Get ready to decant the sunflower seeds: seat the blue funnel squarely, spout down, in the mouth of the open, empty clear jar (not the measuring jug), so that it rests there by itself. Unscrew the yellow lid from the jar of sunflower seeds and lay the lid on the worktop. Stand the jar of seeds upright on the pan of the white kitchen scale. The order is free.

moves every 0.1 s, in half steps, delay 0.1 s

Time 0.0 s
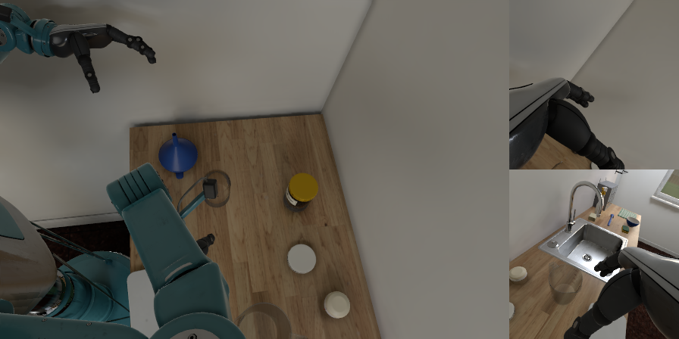C564 R498665276537592514516509402096t515488623i521606624m504606625e498584240 L454635359569514429429498430096t515512623i521394624m504394625e347672357

hold
R500498500t500505501i500495501m500495500 L500498500t500496501i500505501m500505500
R500496500e497490504 L500496500e496494511
R500496500i500496501m500495500e495486503 L500494500i500504501m500505500e494494513
Rt500505501i500497501m500499500 Lt500495501i500502500m500501500
Rt500501500i500499500m500498500 Lt500490502i500506501m500502500
Rm500499500 Lt500499500i500501500m500501500
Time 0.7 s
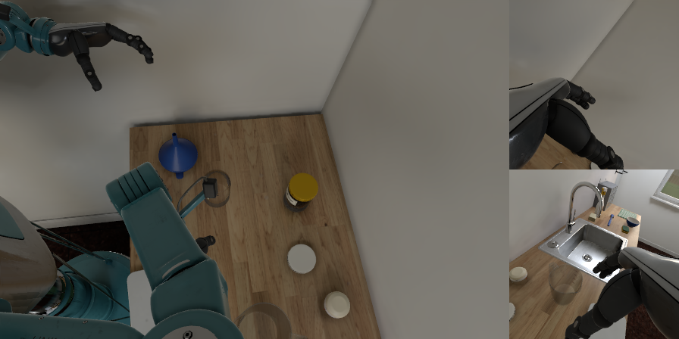C564 R498665276537592514516509402092t515494624i521600626m504601625e497583240 L454634359569514429429498430092t515507624i521400626m504399625e346671359

Li500498500
hold
R498502502504506503500
R498506502509514506500
R495512503516520511500
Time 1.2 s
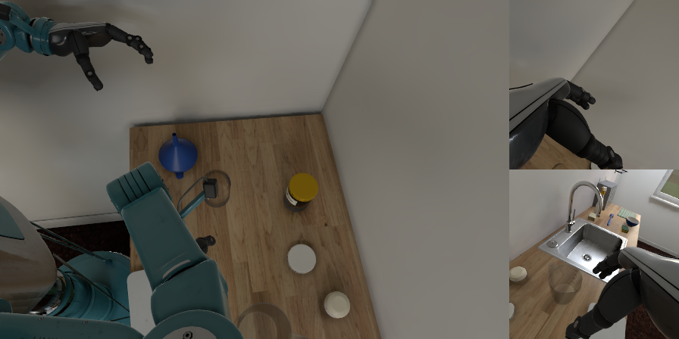C564 R498665276537592515515510402091t515494624i521600625m504600625e497583240 L454634359569514429429498430091t515506624i521400626m504400625e346671359

R493516505524528515500e499516463
R490518510529538518500e498520457
R489518518536546523500e495528452
R488516530542554528500e493532440
R488512541549562533500e489544437
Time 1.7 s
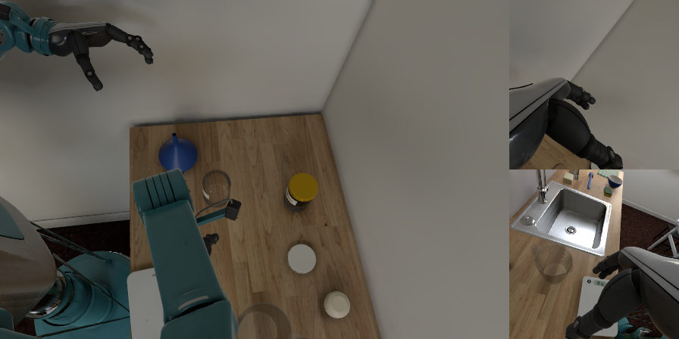C564 R495669279529592527482532407091t515494624i521600625m504600625e497588230 L454634359569514429429498430091t515506624i521400626m504400625e346671359

R493506552554568536500e486556432
R501494563560574541500e482564434
R513482574565580546500
R528468578568584551500
R547454578571588558500e467596449
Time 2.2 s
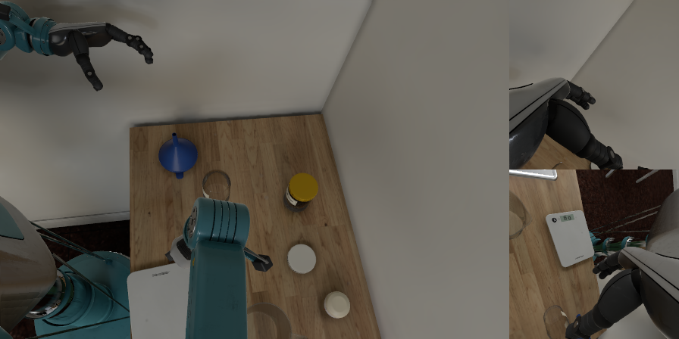C564 R495668296525580555420549465091t515494624i521600625m504600625e493603213 L454634359569514429429498430091t515506624i521400626m504400625e346671359

R566442571574590562500e461606456
R587438557575590569500e458614472
R605440538574590575500
R619450518575588579500
R627468495576584585500
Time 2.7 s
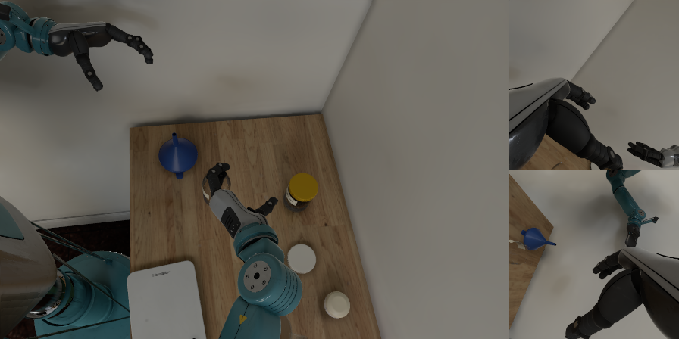C564 R518651313541553574424475560091t515494624i521600625m504600625e481635204 L454634359569514429429498430091t515506624i521400626m504400625e346671359

R628494477573578589500
R622524467571572590500
R608554465569566592500
R587582467565560591500
R565604477559552590500
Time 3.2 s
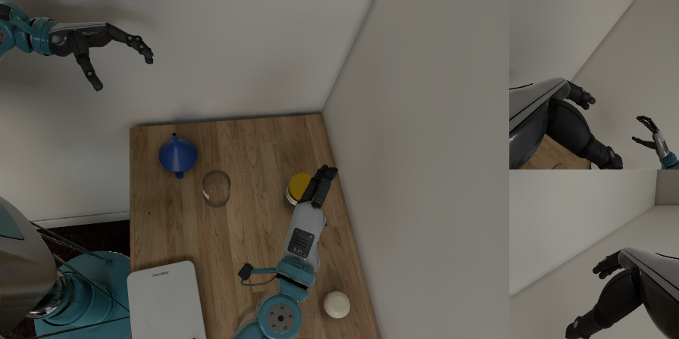C564 R548653307551545573511412546091t515494624i521600625m504600625e470658213 L454634359569514429429498430091t515506624i521400626m504400625e346671359

R540620491555544587500
R519628508550538584500
R498626522542532579500
R482616533538526570500
R470604541533520563500
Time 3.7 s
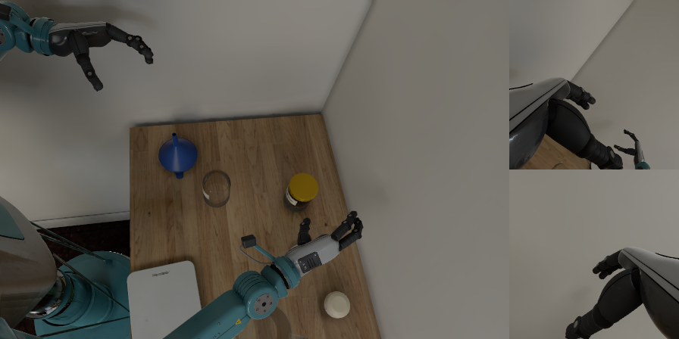C564 R557685307542547577582445488091t515494624i521600625m504600625e459674231 L454634359569514429429498430091t515506624i521400626m504400625e346671359

R465590544526516556500
R466572541520512544500
R469554535514508535500e479512539
R477534526510504524500
R485520516506502513500
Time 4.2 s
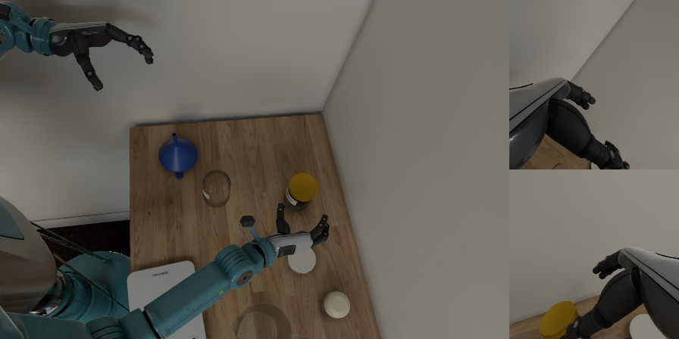C564 R548707318531545583595493468091t515494624i521600625m504600625e451679245 L454634359569514429429498430091t515506624i521400626m504400625e346671359

hold
hold
R500500500500500500500
R500500500
L500502500
R500510500e492512511 L500512500e498510502
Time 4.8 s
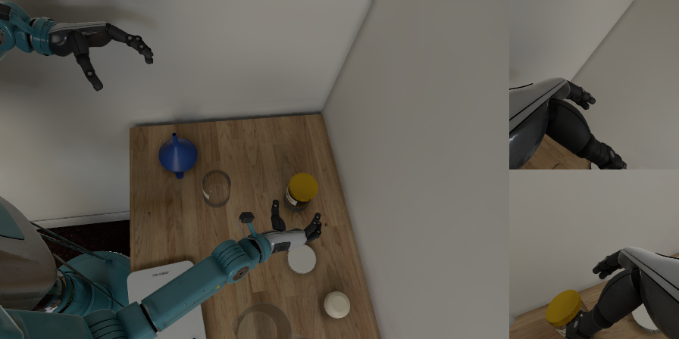C564 R546710320529545584595500467091t515494624i521600625m504600625e450680247 L454634359569514429429498430091t515506624i521400626m504400625e346671359

R500528500e486532522 L500528500e497526506
R500542500e483546525 L500542502e497540506
R500548500e485548524 L500548502e497544504
R500548500e488546522 L500546500e497544504
R500540500e490544521 L500538498e501542504
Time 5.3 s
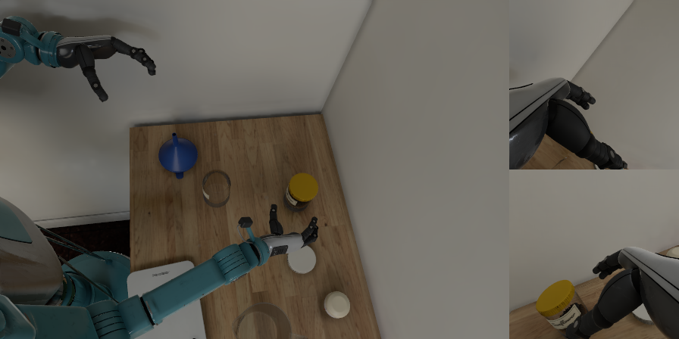C564 R546720320529545584595500467091t515494624i521600625m504600625e446690252 L454645359569514429429498430091t515506624i521400626m504400625e345680360

R500524500e489536518 L500524498e503530507
Re491518515
hold
hold
hold
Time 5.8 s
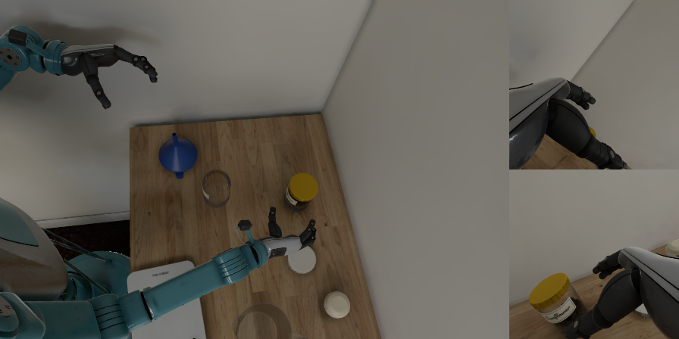C564 R546723320529545584595500467091t515494624i521600625m504600625e445695255 L454647359569514429429498430091t515506624i521400626m504400625e345684361

hold
R511514520
R519526542
R523532553
R522532555
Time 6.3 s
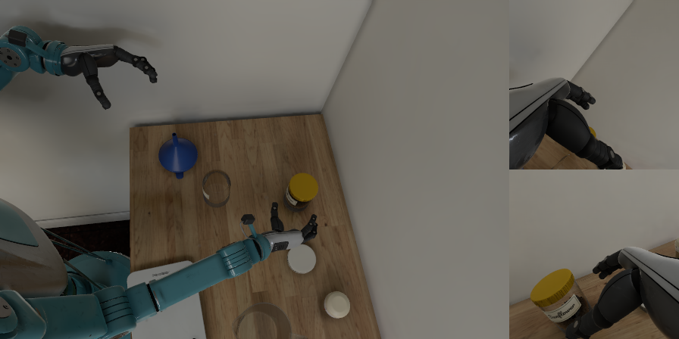C564 R549727326529545585595500467091t515494624i521600625m504600625e448694259 L454648359569514429429498430091t515506624i521400626m504400625e345684361

R520530555
R517528552
R516526548
R513520539
R508512522
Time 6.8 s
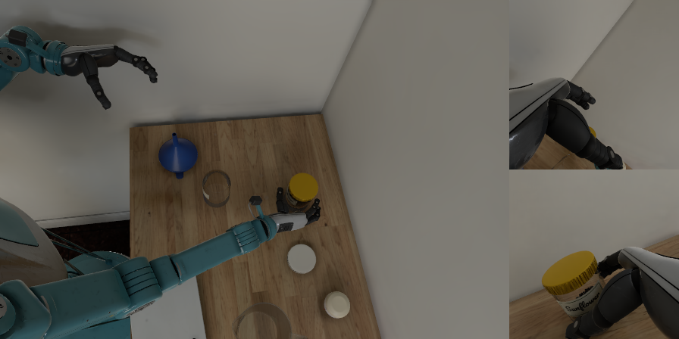C564 R554735339529545585595500467091t515494624i521600625m504600625e459686272 L454648359569514429429498430091t515506624i521400626m504400625e345684361

hold
hold
hold
Rt500504500i500497500m500497500
Rt500506500i500495500m500495500
Ri500495500m500495500
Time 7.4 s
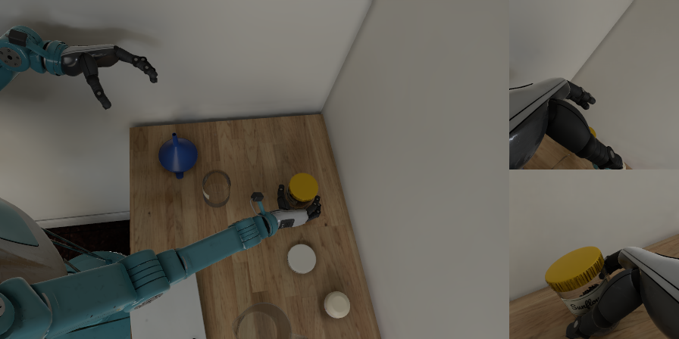C564 R555736341529545584595500467087t515496624i521598625m504599625e463683275 L454648359569514429429498430091t515506624i521400626m504400625e345684361

R500500500t500505500i500495500m500495500
Rt500506500i500495500m500495500
Rt500506500i500495500m500495500
Rt500506500i500495500m500495500
Rt500501500i501500500m500499500
Rt500515500i500491500m500496500
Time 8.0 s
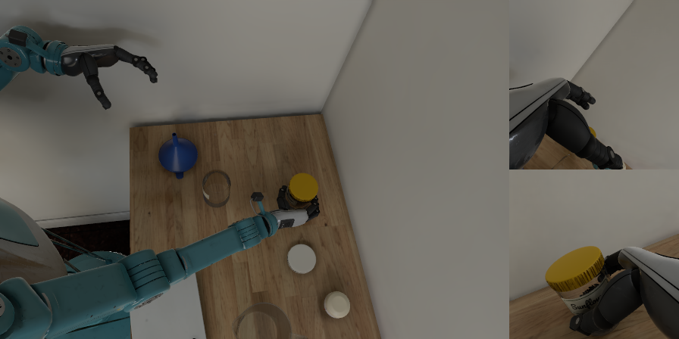C564 R554736341529545584595500467071t515504624i521590625m504591625e463683275 L454648359569514429429498430091t515506624i521400626m504400625e345684361

Rt501530497i499482499m500491499
Rt502541493i499474498m500486498
hold
Rt503540492i499472497m500484498
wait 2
R500478502 L492518486507504495500
R498454500498496500500 L483538470514510490500
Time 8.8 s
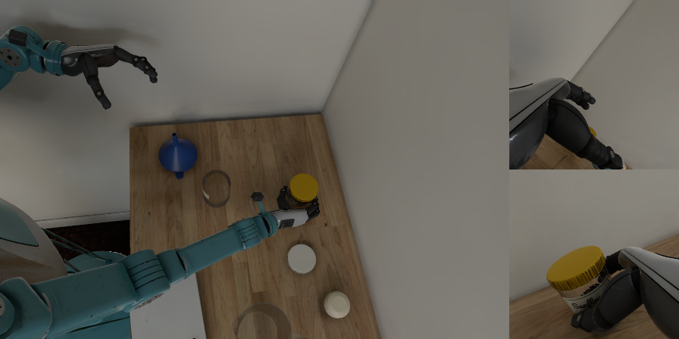C564 R555734341529545584595500467068t515507624i521589625m504591625e462684275 L453649358569514429428500431091t515506624i521400626m504400625e344685360

R488440488496486499500 L471554456521516488500
R473444479494476501500t503539491i500473496m501483498 L467564447525518484500
R465454479492470501500 L468570441525520484500
R463466481492468501500 L468572441525520484500
R463476481492466501500 L467572445526520482500
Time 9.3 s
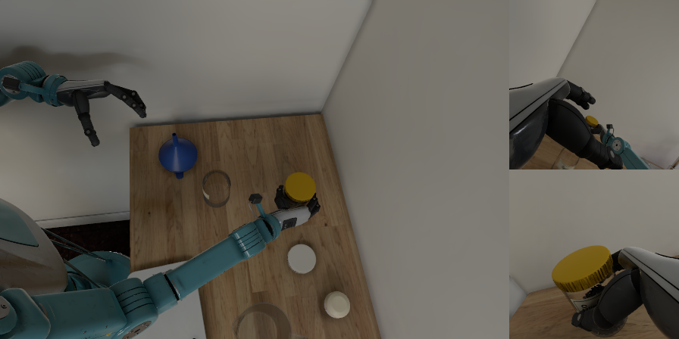C564 R548722337514550586599499484064t515508624i521586625m504589625e458690262 L446665345560521423420522444091t515506624i521400626m504400625e333688358

R463482479494464501500 L469570446528520483500
R464488475494464501500 L473566446528520483500
R464492473492466501500 L477560447528520483500
R466496475492466501500 L480554452528520483500
R466498475492466501500 L486548457527520485500
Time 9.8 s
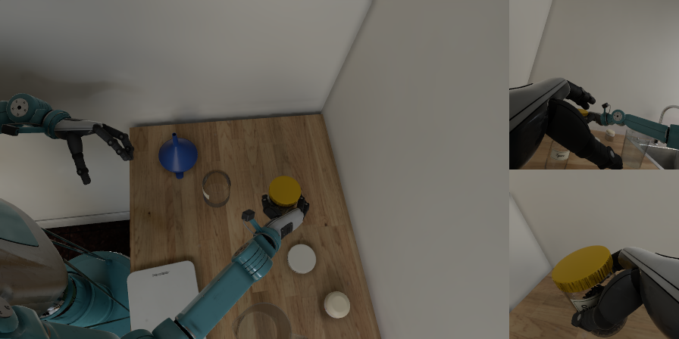C564 R536718331485557581598499519064t515508624i521586625m505589625e470682235 L437684330549533420418548470091t515506624i521400626m504400625e325692349

R469498472492466501500 L491542462529520485500
R469500472490466500500 L496536465529520485500
R468500474490466500500 L502528468527520485500
R467498478492466501500 L505524472527520485500
R467498478492468501500 L511518476529520485500
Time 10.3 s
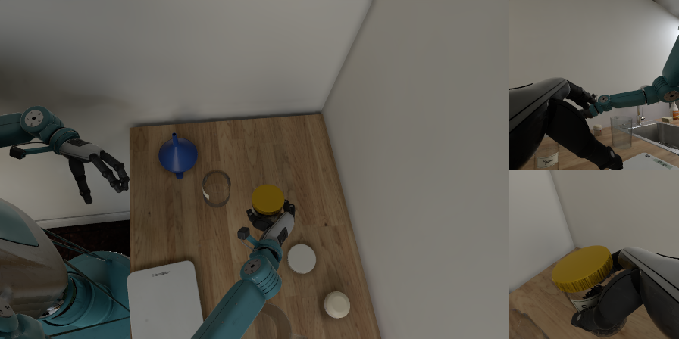C564 R527718325463563569589502546064t515508624i521586625m505589625e477674227 L436693321541546421422563496091t515506624i521400626m504400625e328693346

R468500476492468501500 L516512479529520487500
R466500477492466501500 L522506482529520487500
R465498479492466501500 L523502484529520487500
R465498479492466501500 L527496487529520487500
R465500479491468502500t504541491 L528494489529520487500
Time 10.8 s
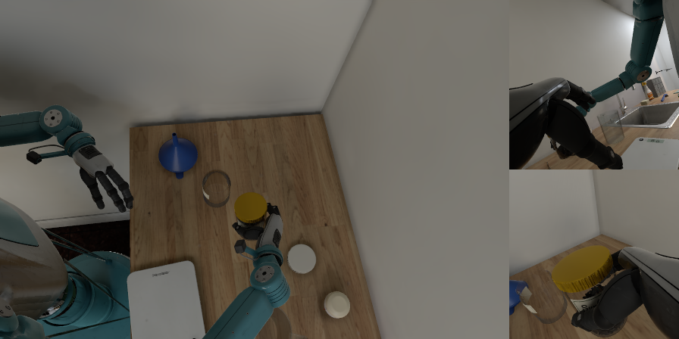C564 R517718318445567550571506570064t515508624i521586625m505589625e479671225 L441696316534561429433569528091t515506624i521400626m504400625e339691350

R463500481492468501500 L530494489527520487500
R462500483492466501500 L530496489527518487500
R462500485492466501500 L528494489529518487500
R462500485490468500500 L528494489529520487500
R460500485490468500500 L529494487527520487500
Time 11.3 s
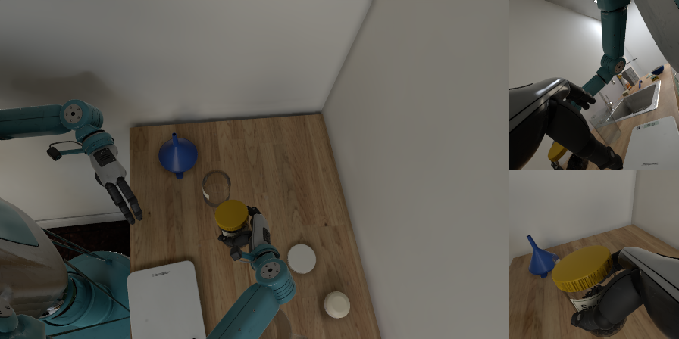C564 R506719312433570525546513588064t516508624i521586625m505588625e481669226 L449695313531575441450565557091t515506624i521400626m504400625e353686354

R460500485492466501500 L528494489529518485500
R460500487492466501500 L528494489529518485500
R458500486492468501500 L529494487529520487500e548462515
R458500486492468501500 L529496487527520487500e547454521
R458500486491466502500 L528496489527520487500e545452520
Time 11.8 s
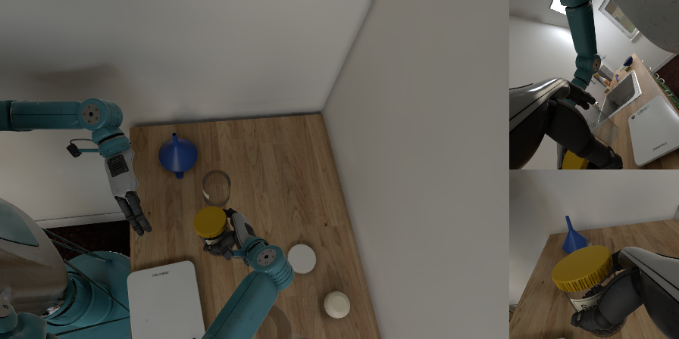C564 R495719307430571498518520596064t516508624i521586625m505588625e483668228 L457694311531584457470552580091t515506624i521400626m504400625e367678357

R457500488492466501500 L527494487529518487500e544452514
R457500488490468500500 L527494487529518487500e543450510
R458500486490468500500 L527496487527520485500e543448508
R459500488492470501500 L526496489525520486500e542450504
R467500492494476501500 L522498492522514490500e534456502
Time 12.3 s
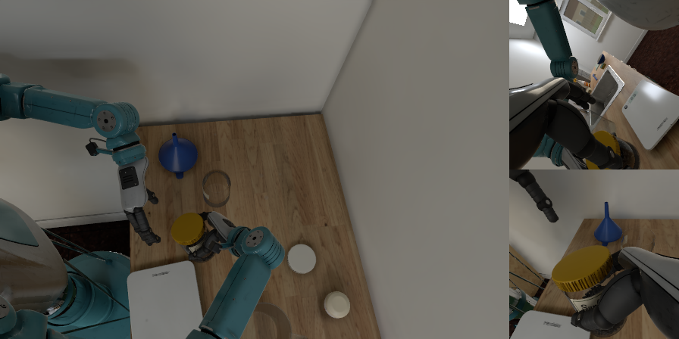C564 R482719302435569469486529595064t516508624i521586625m505588625e485668233 L465693308537589474494530595091t515506624i521400626m504400625e381661361

R477500494496482501500 L516498493518510493500e524462502
R487500496498490500500 L507498495509506496500e512478502
R494500499500496500500
R500500500
hold
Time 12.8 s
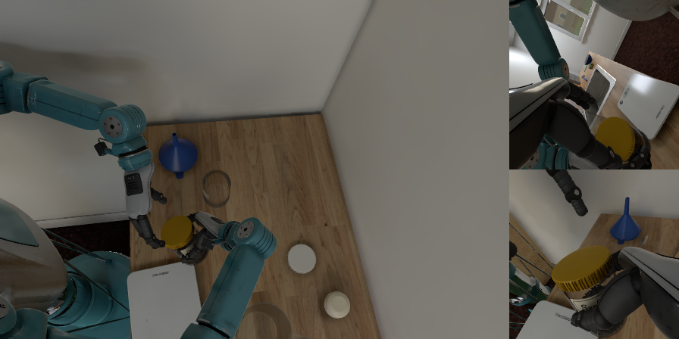C564 R479719301438568462477531592064t516508624i521586625m505588625e485668235 L468693307539590480500522598091t515506624i521400626m504400625e385656361

hold
L500500500
hold
hold
R497500506504496499500 L500500502509502498500e504484509
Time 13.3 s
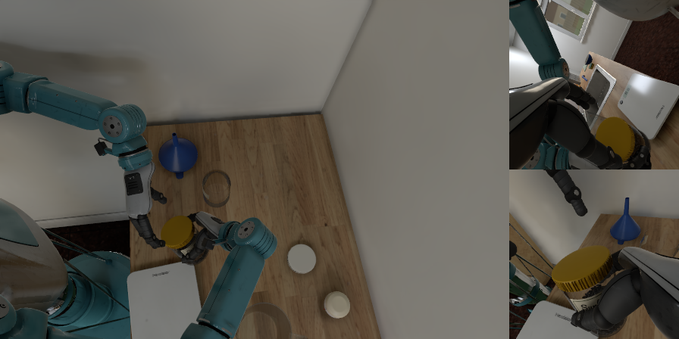C564 R479719301438568462477531592064t516508624i521586625m505588625e485668235 L468693307539590480500522597091t515506624i521400626m504400625e385656361

R494502513511490498500 L498504502519502497500e507466516
R490504521515486497500 L499512504527504497500e514458513
R488504522517486495500 L503524505527504497500e518460503
R489504518515488497500 L514540503519502497500e517486487
R494502513511490498500 L520550500e515510472
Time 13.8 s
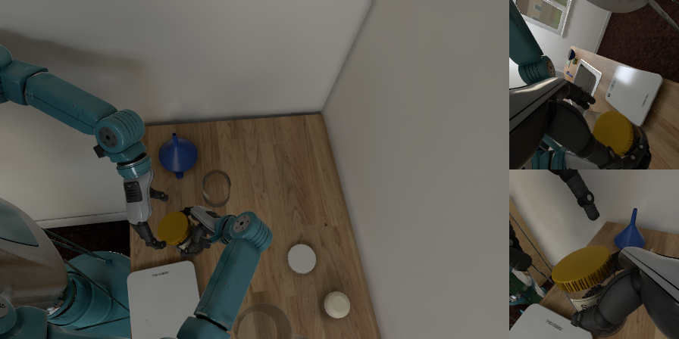C564 R477720305443574464469521593064t516508624i521586625m505588625e484669237 L468697308541591496502504600091t515506624i521400626m504400625e387649363

R497502508 L521548498
R497500504502498498500 L516536499
L508520499
L502506498
hold
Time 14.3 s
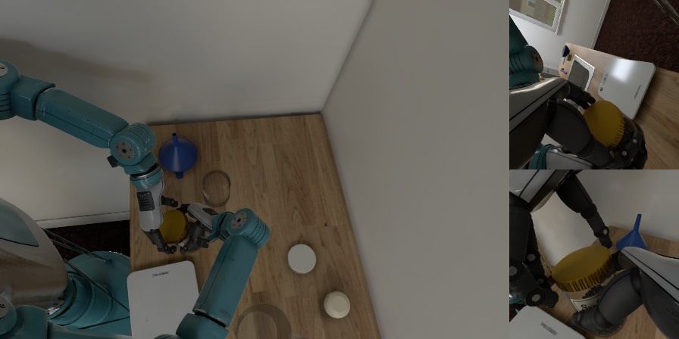C564 R476721306445576465466518592064t516508624i521586625m505588625e484670238 L472706308541591497503502600091t515506624i521400626m504400625e390652357

hold
Lt500497500i500502500m500503500
Lt500495500i500504500m500505500
Lt500495500m500505500
Lt500495500i500503500m500505500
Lt500495500i500503500m500505500
Lt500495500i500503500m500505500
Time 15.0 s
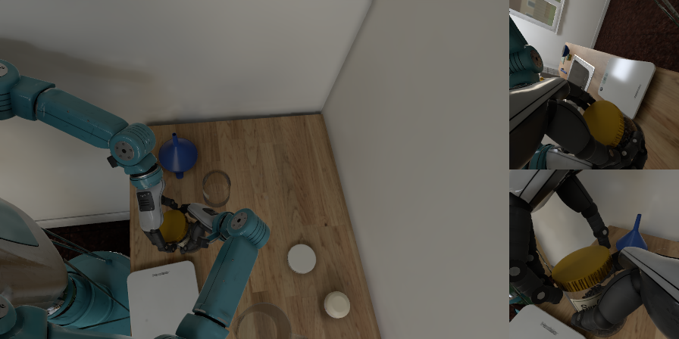C564 R476721306445576465466518592064t516508624i521586625m505588625e484670238 L472706308541591497503502600080t515500624i521404626m504405625e390652357

Lt500495500i500503500m500505500
Lt500499500i500503500m500505500
Lt500501500i500503500m499500500
Lt500499500i500499500
Lt500483500i500507501m500505500
Lt501468497i500517500m501511499
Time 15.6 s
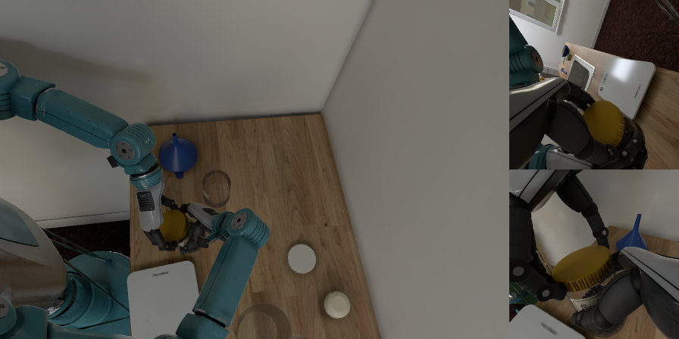C564 R476721306445576465466518592064t516508624i521586625m505588625e484670238 L472706308541591497503502600074t515498624i521408626m504410625e390652357

Lt502460493i499525498m501514498
Lm501514498
Lt503461493i499525498m500516498
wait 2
R502500500504508501500 L500500500496492501500
R502500500508518499500 L500500500492484501500
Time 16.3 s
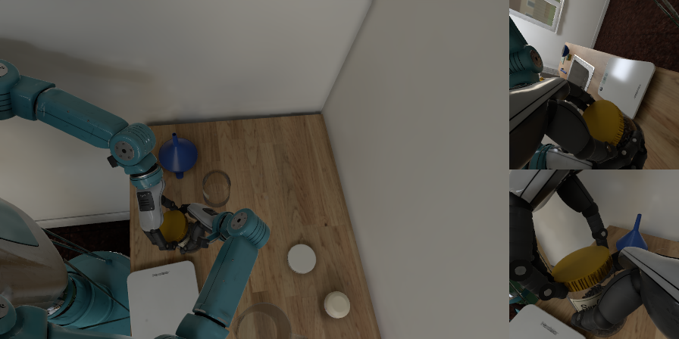C564 R476721306445576465466518592064t516508624i521586625m505588625e484670238 L472706308541591497502502600068t514494625i522410626m503411625e390652357

R500500498511526498500 L500500498487474502500t506461492
R500500498514532499500e488490441 L500498498486468501500
R500500498516538499500 L500498500484464501500t516460493
R500500498518540499500 L500498500482462501500
R502500498518540499500 L498500502482460501500t520460493i496523498
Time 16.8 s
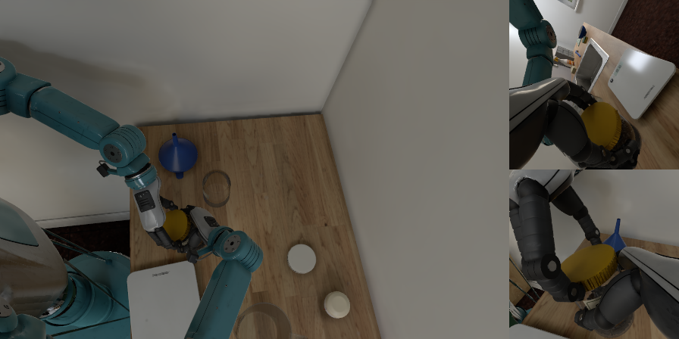C564 R476721307440579488491508599056t512513623i522582625m505586625e481669227 L472706308541591497478512597067t504493623i524412626m505409626e386654360

R502500498519540497500t509536492i498478497m499486497 L499500504482460501500t523460493m498518497e477506524
R502502498521542498500 L499500504480460500500t524460493
R503500496520542500500 L497502504481460503500
R503500496518540499500 L498504502483462503500t507460492m500514499e475532502
R504500499516538499500 L496506499485462503500t501461492i499526498
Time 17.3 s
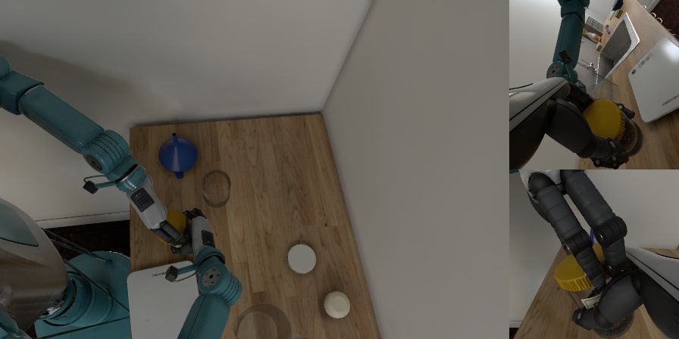C564 R476721308443579521524492597057t517512624i522582625m505585625e473668212 L473705308542591496448527581067t524493625i520409625m502412625e381657365

R506498499516538499500 L496506501485462503500t499461492i500526498
R504498499514538499500 L498504502485464503500t499462492
R504498499514538499500 L498504502487464504500e476546477
R502500498516538499500 L497506504487462504500t499462492m502515498e481534480
R500500498517538497500 L497506504487462504500e485528483
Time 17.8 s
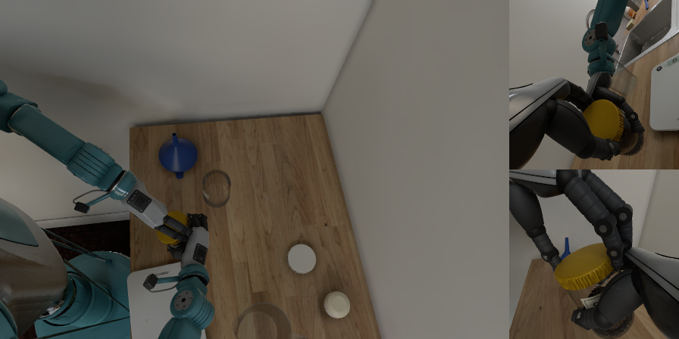C564 R476721308455574550554478581057t517511624i522582625m504585625e461670202 L473705307542591496425537555067t521493625i520409625m502411625e374669361

R500500498515536497500 L497506504487462504500e487526481
R500500498514536499500 L497506504485464503500t498462492e489522480
R500500498516536499500t502538491m500488498 L499504504485464503500e493518480
R498500500517536497500 L499504504487462504500e497514481
R498502498514536499500 L499506504487462504500e501512482
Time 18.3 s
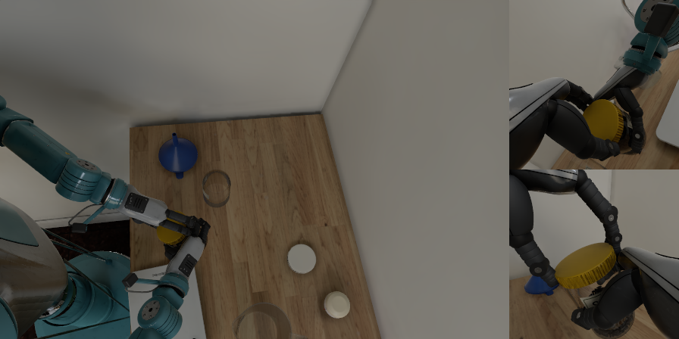C564 R477721309477566572577467555057t518511624i521582625m504585625e444675199 L472706307542591496412541523068t519493625i521409625m503411625e371675357

R498500500514536499500 L499504506485464503500t498462492e505506485
R496500499516536499500 L499502506485464503500e507504485
R498500500516534499500 L501502506487464502500
R498500498516534499500 L501504504487462502500t497461492i499526498e505512472
R496500499516536499500 L501502506487462502500e511504476
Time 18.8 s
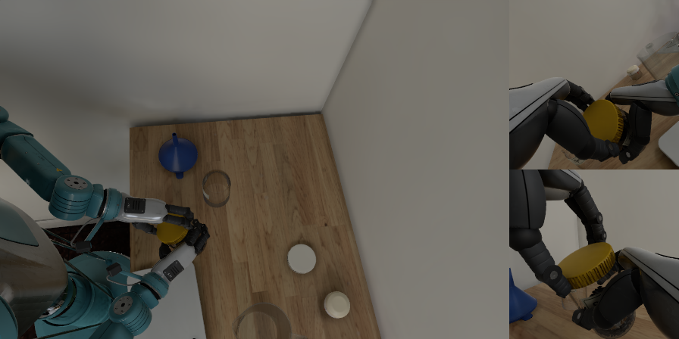C564 R479721309507554584590460519057t516512624i521582625m504585625e420683206 L472706307541591496410540484068t518493625i521410625m503411625e372678350

R494500501518536499500e472510521 L501502508487464502500
R496500501518534499500e491508517 L501502508486464501500e506510467
R496502499516532501500e499510516 L501502508487462502500e513500474
R496502497514528501500e501510514 L503502507492468501500e514498480
R496502497510522500500e506508511 L501502506494476499500
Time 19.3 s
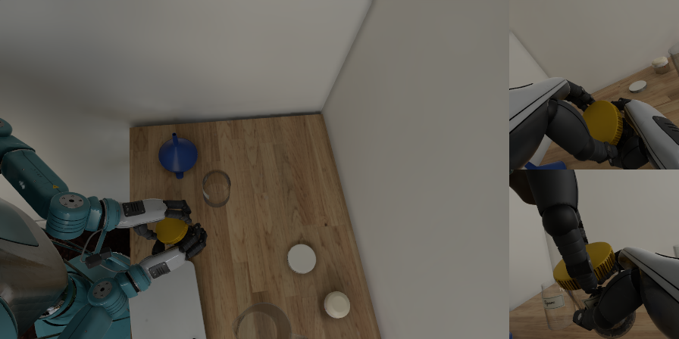C564 R479721310532542585590458487057t515512624i521582625m504585625e416686211 L472706307540591496418534455068t515494624i521411626m504411625e374679344

R496502499506512501500 L499502508496486499500
R496500499 L499498508500494500500
L497494508
L497490508
hold
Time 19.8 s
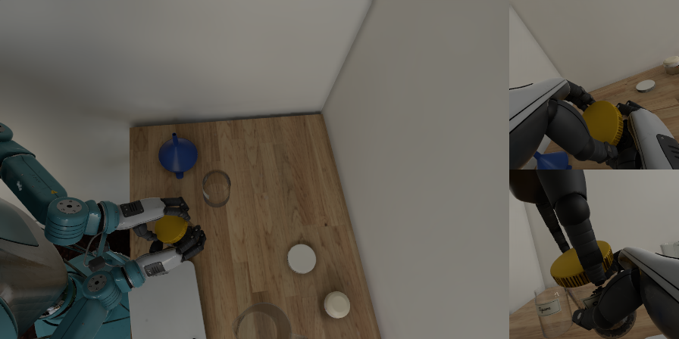C564 R479720310539539583588459478057t516512624i521582625m504585625e416687213 L472705307541591496422533447068t515494624i521411626m503411625e375679342

hold
Rt503537491
L499500504
R498502498 L499496506
R499506486501492504500 L490480512502498502500e506486521
